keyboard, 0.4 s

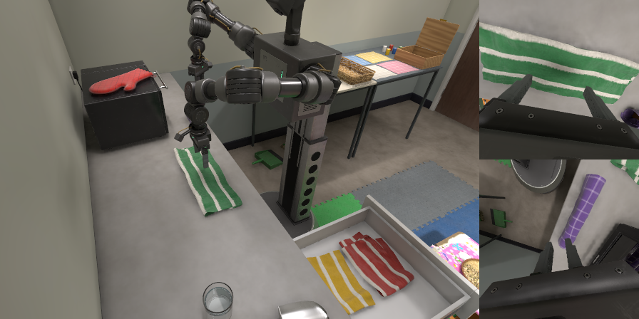R -204 627 1391, 0 100 0, -50 0 -87, 24. L -155 720 910, 0 100 0, -43 0 90, 100. Camera 1739, 0 63 78, 100 0 0

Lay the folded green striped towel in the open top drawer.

L> f39 w1
